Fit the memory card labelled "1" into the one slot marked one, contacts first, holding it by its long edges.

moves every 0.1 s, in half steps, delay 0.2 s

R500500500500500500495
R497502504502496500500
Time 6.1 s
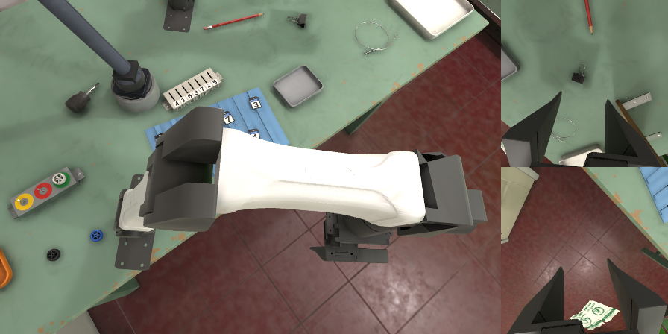C572 R538628267500600500506500600075 L546631416501600499505501600075

R492504511504488501495
R483506520508472503500
R473510530514454504495
R464512539520440503500
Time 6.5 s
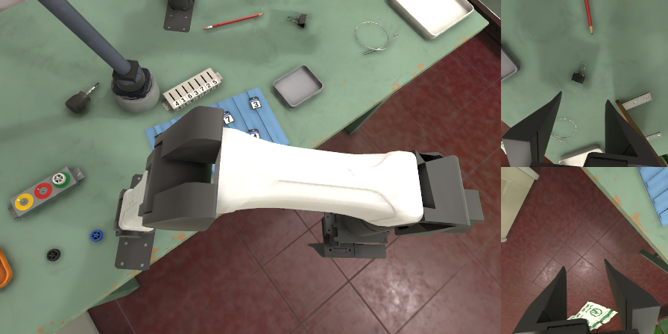C572 R536628269499600503498497600066 L546631416501600499505501600075

R454514548524430502495
R453516554526424500500
R455518556527422498495
R457520556529424496500
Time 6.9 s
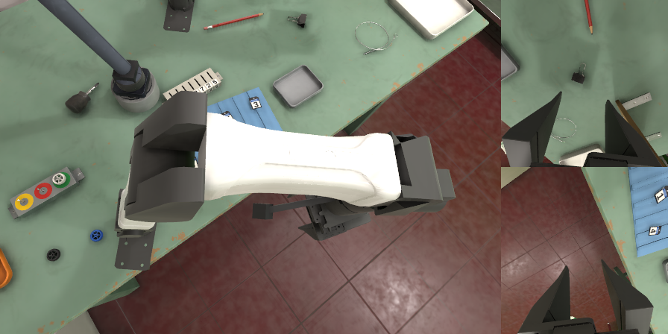C572 R527631278492598517453482586051 L546631416501600499505501600075

R455520556531424495495
R455520556531424493500
R453522556532424491495
R453522556534426489500
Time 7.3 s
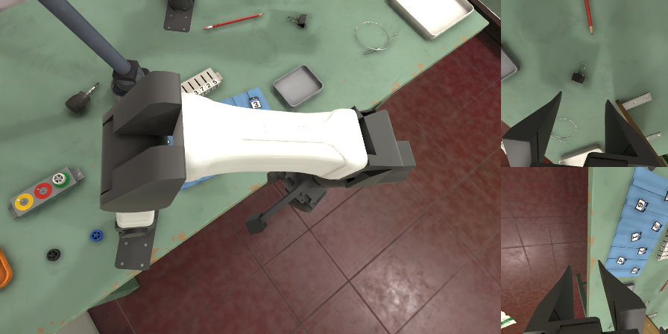C572 R520635287485595528421471555046 L546631416501600499505501600075

R451520557536426487495
R451518559537426485500
R450518561539428486496
R450518563541430484500
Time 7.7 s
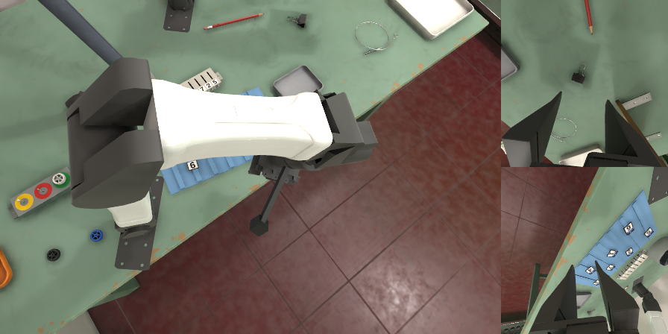C572 R511639298475589539405471506036 L546631416501600499505501600075

R446518563543432484500
R447518559541436486500
R452520553540440488500
R461522547536448489500
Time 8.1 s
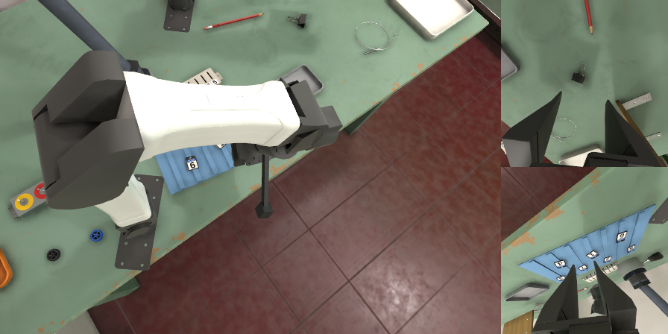C572 R501642309464580548410484458032 L546631416501600499505501600075

R468524540532458491500
R475528529523472493500
R485530516513484496500
R493524507506492499500
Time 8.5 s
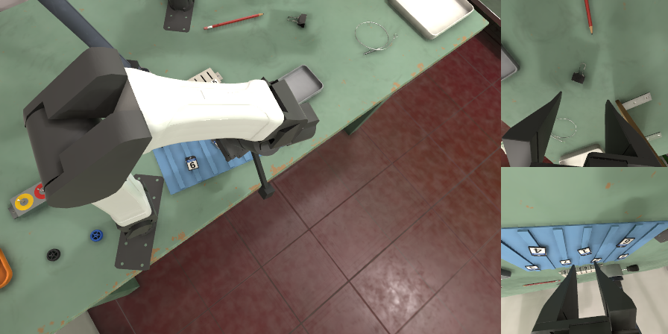C572 R495647316454573551425500434032 L546631416501600499505501600075

hold
R497504504
hold
hold
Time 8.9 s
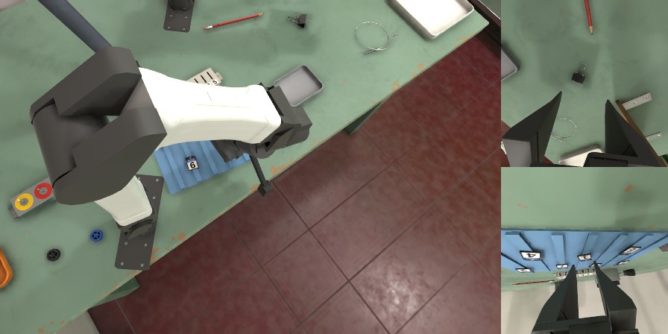C572 R494650317453572551428502431032 L546631416501600499505501600075

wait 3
R497506504502500502500
R495510505501502504500
R493514505
R495514503501502504500
R498514502
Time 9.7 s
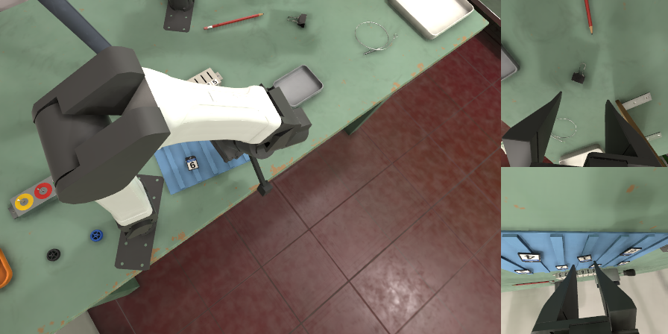C572 R493651317452571552427501431032 L546631416501600499505501600075

R497512504
hold
hold
hold
